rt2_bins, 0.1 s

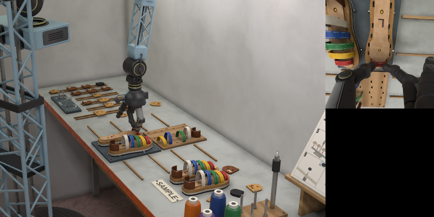R 339 -334 74, 0 0 -100, 42 91 0, 16, tips 0 -23 174, 30 121 161, 0 17 173, -30 120 161. Base. Camera -1354 -1748 1020, 75 56 -36, 60 -80 1

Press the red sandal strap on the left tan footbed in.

0 128 128 133 128 128 128 232 128 124 129 128 128 128 128 132 129 128 128 128 128 128 128
